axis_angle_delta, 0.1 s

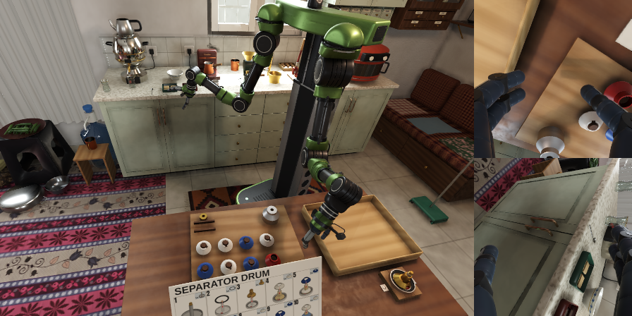R 445 -648 151, 50 -60 -62, 40 -47 79, 126, tips 0 -75 146, 12 74 147, -12 74 147. L 367 574 118, -2 0 -100, 100 6 -2, 64, tips 0 41 146, 12 -40 147, -12 -40 147. Base. Camera 904 835 902, -42 -65 -64, -86 51 6

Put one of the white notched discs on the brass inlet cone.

right position: 0.0 0.0 0.0; index: 0.0 0.0 0.0; middle: 0.0 0.0 0.0
left position: 5.2 -6.1 -0.3; rotation: -0.02 -0.17 0.99 6.3; gripper: 6.5; thumb: 0.0 0.0 0.0; index: 0.0 0.0 0.0; middle: 0.0 -0.1 0.0
base: 0.0 0.0 0.0
